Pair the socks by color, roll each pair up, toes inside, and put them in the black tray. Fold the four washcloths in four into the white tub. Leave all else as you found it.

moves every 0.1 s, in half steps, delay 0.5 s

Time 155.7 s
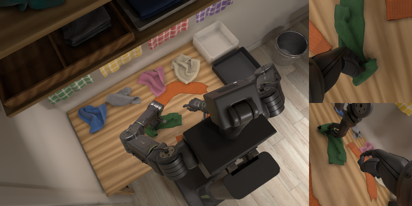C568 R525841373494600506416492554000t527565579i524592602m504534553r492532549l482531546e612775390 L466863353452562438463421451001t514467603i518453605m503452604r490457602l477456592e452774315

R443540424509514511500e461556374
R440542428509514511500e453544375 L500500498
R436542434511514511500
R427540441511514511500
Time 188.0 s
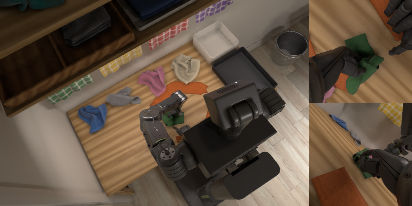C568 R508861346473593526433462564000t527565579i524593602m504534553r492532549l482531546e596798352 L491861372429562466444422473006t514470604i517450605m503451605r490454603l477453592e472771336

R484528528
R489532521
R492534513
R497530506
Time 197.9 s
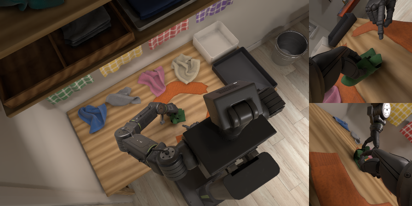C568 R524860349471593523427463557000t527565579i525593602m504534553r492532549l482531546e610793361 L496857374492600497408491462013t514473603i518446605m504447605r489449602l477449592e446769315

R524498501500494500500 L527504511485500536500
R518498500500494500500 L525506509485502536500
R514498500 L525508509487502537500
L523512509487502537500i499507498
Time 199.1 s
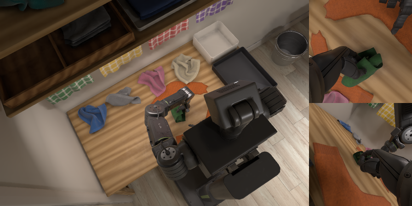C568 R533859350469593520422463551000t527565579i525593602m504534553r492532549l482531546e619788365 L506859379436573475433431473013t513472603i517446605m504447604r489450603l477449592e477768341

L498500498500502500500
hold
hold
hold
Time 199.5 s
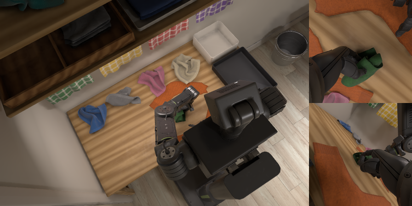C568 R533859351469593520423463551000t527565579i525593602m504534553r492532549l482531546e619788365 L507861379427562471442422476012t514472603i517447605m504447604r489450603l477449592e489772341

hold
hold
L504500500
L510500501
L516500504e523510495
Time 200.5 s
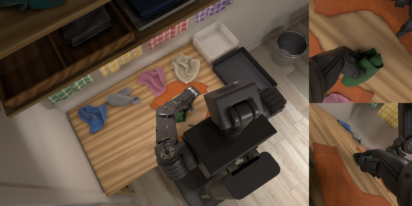C568 R533859350469593520422463551000t527565579i525593602m504534553r492532549l482531546e619788365 L508862380427562472442422477012t514472603i517447605m504447604r489450603l477449592e490772341

L500498498511500473500i500498500
L500498498511498475500m500499500
L502498498509500475500
L502498498509500475500t500501500i500499500m500499500r500498500l500499500
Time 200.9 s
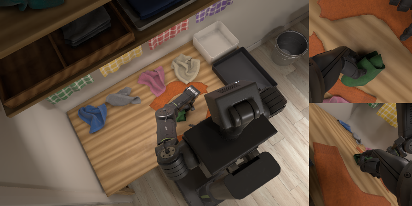C568 R533859351469593520423463551000t527565579i525593602m504534553r492532549l482531546e619788365 L510862381431568473437426475016t513474604i518446605m504446605r489447603l477446592e490775339

L504500499510500471500
L504500500512500469500t500502500i500498500m500498500r500498500l500498500
L504500500512500469500t500502500i500498500m500497500r500497500l500497500
L504500500512500471500t499501500r500498500
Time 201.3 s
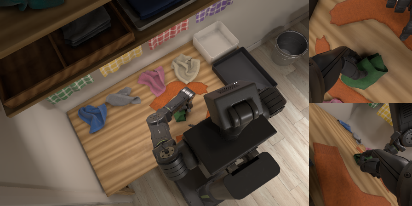C568 R533859350469593520422463551000t527565579i525593602m504534553r492532549l482531546e619788365 L511862381443579478427439470023t513479605i518443605m504443606r489443602l477442592e481777334

L506500501509500473500t499504499i500496500m500496500r500496500l500496500
L508502501509500477500t499502499i500498500m500498500r500499500l500498500
L508502501509500479500t500506499i500495500m500495500r500495500l500495500
L508502501508500483500t500503500i500498500m500498500r500498500l500497500
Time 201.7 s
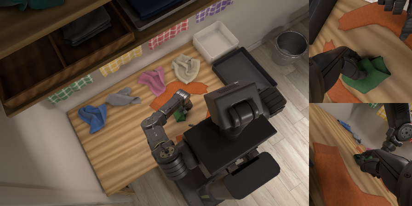C568 R533859351469593520422463551000t527565579i525593602m504534553r492532549l482531546e619788365 L512862381455588482418452468026t513481605i518442606m504442606r489441602l477441592e474779330

L508502501506498485500t500507500i500494500m500494500r500494500l500495500
L508502501506498487500l500496500
L504502500503500490500
L502500498
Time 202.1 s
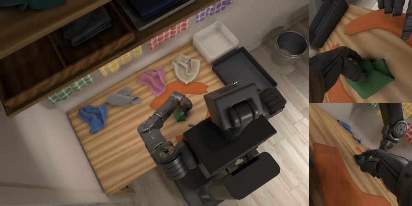C568 R533859350469593520422463551000t527565579i525593602m504534553r492532549l482531546e619788365 L514863382471595489411469465034t512485604i518438606m504438606r489438602l477436592e470780325

L498486498502494498500t500499500
L495470495502486498500t500498500
L483450492502478496500t500497500
L471438488503472494500t500497500
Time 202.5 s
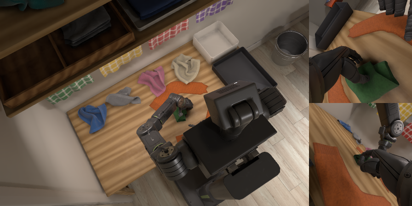C568 R533859350469593520422463551000t527565579i525593602m504534553r492532549l482531546e619788365 L516863383480598493409479463048t512493604i518432606m503432606r489432602l477430592e469782323

L456438482505468495500
L444442479504466497500
L436452476502466496500
L433458474502466496500
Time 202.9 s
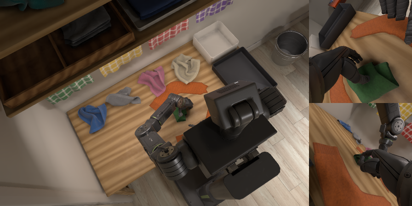C568 R533859351469593520423463551000t527565579i525593602m504534553r492532549l482531546e619788365 L515860383482598493411481459049t513493604i518432606m503431606r489431602l477430592e468782322

L429466471503466494500
L427470471505466495500
L425474473504466497500
L425478471502466496500
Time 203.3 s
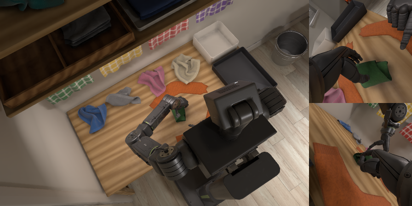C568 R533859350469593520422463551000t527565579i525593602m504534553r492532549l482531546e619788365 L509851380486599492418484445046t513491604i518432606m503431606r489431602l477430592e457780314

L429482473502468496500e464476445
L437486474502472496500
L448488479502478498500
L462492483502484498500
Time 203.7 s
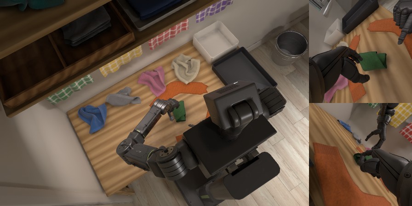C568 R533859350469593520422463551000t527565579i525593602m504534553r492532549l482531546e619788365 L496844375491599492433488427046t513491604i518432606m503431606r489431602l477430592e448777302

L477496491502490498500
L491498495
L498498498500498500500
hold
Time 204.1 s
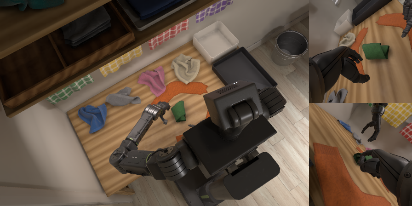C568 R533859350469593520422463551000t527565579i525593602m504534553r492532549l482531546e619788365 L484841370495600493448491415046t513491604i518432606m503431606r489431602l477430592e442774292

hold
hold
hold
Rt500499502i499499500m500500501
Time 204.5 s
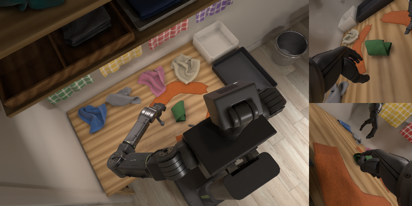C568 R533859350469593520422463551000t527565579i525593602m504534553r492532549l482531546e619788365 L480840369496600493453492412046t513491604i518432606m503431606r489431602l477430592e440772288

Rt499488513i498499501m500499511r500499502l500500501
Rt495463525i495496502m500509534r500499524l502496510
Rt491442523i495496502m499535547r498523549l500505534
Rt489440511i496495502m499554537r497552548l496534544
Rt490461501m499545517r498553526l493560526
Rt493479496m500524502l496547506
Rt497491497i499500500m500509499r501513498
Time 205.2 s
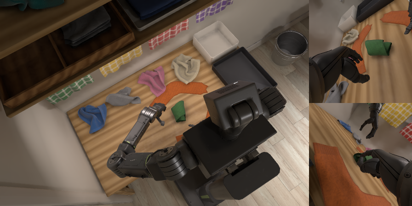C568 R533859350469593520422463551000t527562583i524592602m504533557r492532550l482531546e619788365 L480840369496600493453492412046t513491604i518432606m503431606r489431602l477430592e440772288

Rr500508499l500506497
Ri500501500r500506499l500503499
hold
Ri500501500l500501500
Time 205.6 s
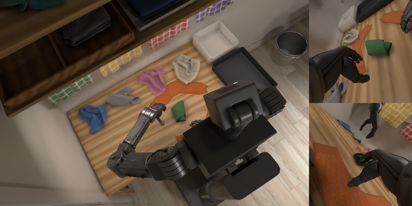C568 R533859350469593520422463551076t515496605i518587605m503584606r489579604l478573591e619788365 L480840369496600493453492412046t513491604i518432606m503431606r489431602l477430592e440772288

Ri500502500l500502499
hold
hold
hold
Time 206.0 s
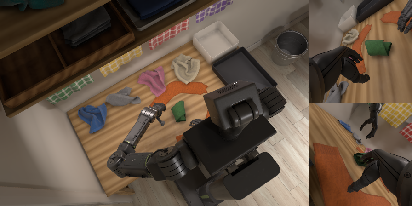C568 R533859350469593520422463551081t513490603i518588604m503589605r490589602l477586587e619788365 L480840369496600493453492412046t513491604i518432606m503431606r489431602l477430592e440772288

R500490502500494498500 L491498493500496500500
R499480508500488496500e504486529 L480498483502494500500
R494468515499480492500 L467496474502490500500
R489460521499474490500 L456496468504486499500
R483458526498472488500 L450496464504484499500
R478458528498470488500 L448494461504482499500
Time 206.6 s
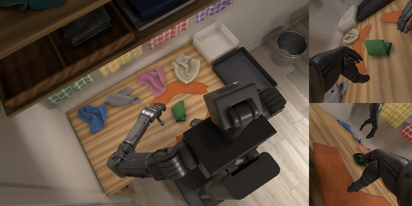C568 R533859350469593520422463551081t513490603i518588605m503589605r490590602l476588586e619788365 L480840369496600493453492412046t513491604i518432606m503431606r489431602l477430592e440772288

R474464531498470488500 L448494461504482499500
R470468533498470488500 L450494462504484499500
R465474536498470488500 L450496462504484499500
R463480536498470488500 L448496461504484499500
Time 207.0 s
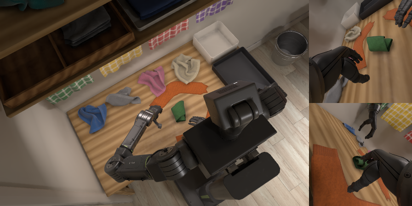C568 R531854353472594516415467541081t513490603i518588605m503589605r490590602l477588586e620785371 L474840365497600494459494409046t513491604i518432606m503431606r489431602l477430592e438770283

R463486538498470488500e452464565 L448496463504482499500
R463490538498472488500e444460564 L448494463504482499500
R461494537498472488500 L454496464502484500500
R461498535498470488500 L458496469502486500500
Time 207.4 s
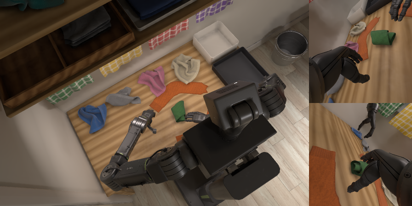C568 R527848358477597510407475525081t513490603i518588605m503589605r490590602l477588586e618779381 L465839358498600497468496405046t513491604i518432606m503431606r489431602l477430592e436766274

R461504535498470486500 L467496474502488500500
R461508535498470486500 L474496481
R461512535500472486500 L485498488502496500500
R466518534499472488500 L495498493
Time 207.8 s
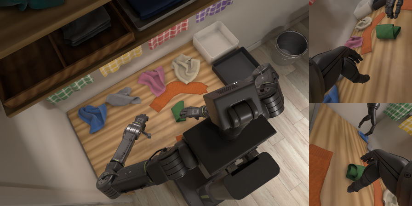C568 R520846365483598506402483508081t513490603i518588605m503589605r490590602l477588586e610773392 L455838352499600499479499402046t513491604i518432606m503431606r489431602l477430592e434761266

R470522531498472488500
R476526527497476490500
R483522520499480492500
R490520515501486494500
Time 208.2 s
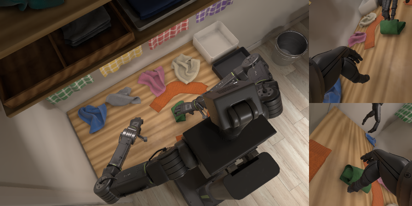C568 R514847370490599502401490492081t513490603i518588605m503589605r490590602l477588586e597766401 L450838348500600500485500401046t513491604i518432606m503431606r489431602l477430592e433757261

R497522508500490496500
R502526502
R502538498
R504546499
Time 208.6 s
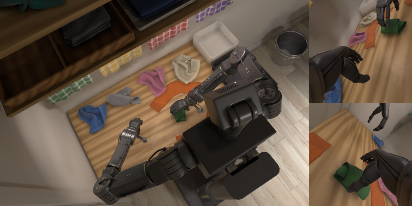C568 R508851375497600500403497476081t513490603i518588605m503589605r490590602l477588586e582758406 L449838347500600501485501401046t513491604i518432606m503431606r489431602l477430592e433757260

R502550498
R502546498
R502538498
R502528498
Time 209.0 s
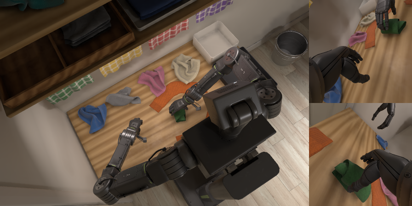C568 R506855377500600500405500469081t513490603i518588605m503589605r490590602l477588586e575756406 L449838347500600501485501401046t513491604i518432606m503431606r489431602l477430592e433757260

hold
hold
hold
R502500500
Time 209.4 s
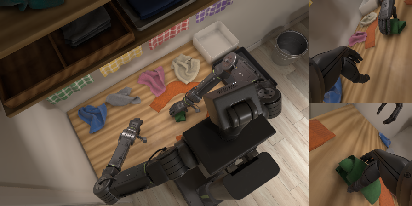C568 R506864377500600500405500469081t513490603i518588605m503589605r490590602l477588586e573763402 L449838347500600501485501401046t513491604i518432606m503431606r489431602l477430592e433757260

hold
hold
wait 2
R504498500
L504498500
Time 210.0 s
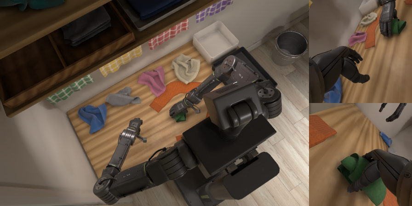C568 R506867377500600500405500469081t513490603i518588605m503589605r490590602l477588586e573766400 L449838347500600501485501401046t513491604i518432606m503431606r489431602l477430592e433757260

hold
hold
hold
hold
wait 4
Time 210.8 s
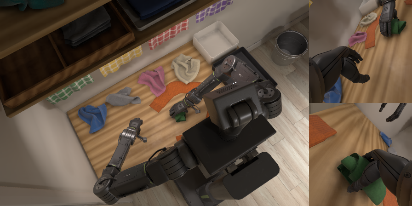C568 R507867377500600500405500469081t513490603i518588605m503589605r490590602l477588586e573766400 L449838347500600501485501401046t513491604i518432606m503431606r489431602l477430592e433757261

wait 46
R502502500
R502504498t500508501i500497500m500497500r500496500l500498501
R502504498t500514501i500492500m500491500r500491500l500494503
Rt499517501i500489500m500487500r500487500l500492504
Rt499515500i500491499m500488500r500487500
Rt500513500i500490499m500488500r500487500l500494503
Rt500505500i500488500m500488500r500488500l500492502
Rt500505500i500488500m500488500r500489500l500490501
Ri500495500m500495500r500495500l500488500
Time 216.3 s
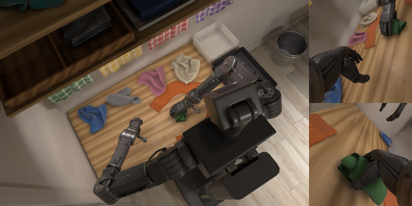C568 R506868377500600500405500469069t513500604i518581606m503583605r490583602l476584588e573766400 L449838347500600501485501401046t513491604i518432606m503431606r489431602l477430592e433757261

Ri500496500m500496500r500497500l500492499
Rt500503500l500498500
Rt501511498i500494499m500496499r500494500l500495500
Rt502524494i500488497m500493498r500494500l500494500
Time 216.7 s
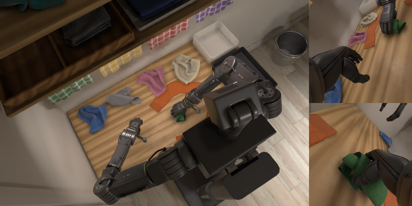C568 R506868377500600500405500469044t513513604i518569605m504569605r490569602l476576591e573766399 L449838347500600501485501401046t513491604i518432606m503431606r489431602l477430592e433757261

Rt502527492i500485497m500491498r500494500l500494500
Rt501515496i500491498r500495500l500495500
Rt500502500i500496500m500496500r500494500l501494500
Rt500499501i500497500r500494500l501495500
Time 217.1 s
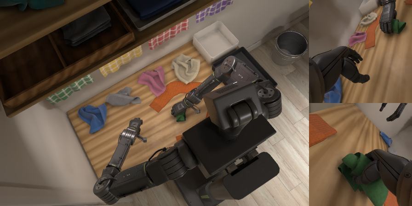C568 R506868377500600500405500469034t513515604i517562605m504562605r490563602l477565592e573766399 L449838347500600501485501401046t513491604i518432606m503431606r489431602l477430592e433757261

Rt500497501i500498500r500495500l500496500
Rt500497501i500498500m500498500r500496500l500497500
Rt499497501i500499501m500499501
Rt499498501i500500501
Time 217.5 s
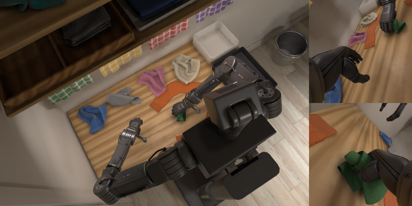C568 R506868377500600500405500469009t513533601i518553604m504555604r490556602l476557592e573766399 L449838347500600501485501401046t513491604i518432606m503431606r489431602l477430592e433757261

Rr500498499l500498500
Ri500499500m500499500r500497499
Rt500500501
hold
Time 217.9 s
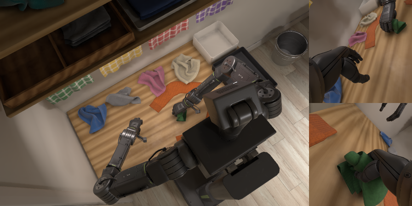C568 R506868377500600500405500469014t514527603i518553605m503554605r489551603l477552592e573766399 L449838347500600501485501401046t513491604i518432606m503431606r489431602l477430592e433757261

R504498500l500499500
R504482500500504500500t499501500i500499500m500499500r500498500l500498500
R506464501500508500500
R511438507500512500500m500498500
R518420514500516500500i500498500r500498500
R529412524500518500500
R538416531500518500500l500499500
